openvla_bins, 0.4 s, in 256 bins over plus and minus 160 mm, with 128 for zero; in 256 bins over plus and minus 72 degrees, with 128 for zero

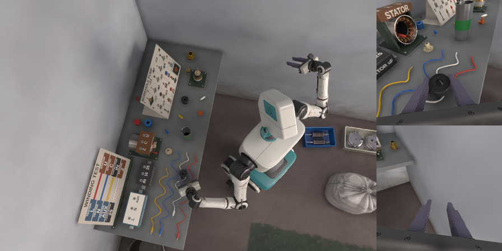R 679 -423 1915, -44 -34 83, 76 -63 15, 41. L -34 307 1882, -28 -52 81, 92 -39 7, 52. Base. Camera 1912, -4 -28 -96

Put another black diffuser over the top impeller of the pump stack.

128 128 128 128 128 128 82 128 125 120 128 128 128 96 128 128 128
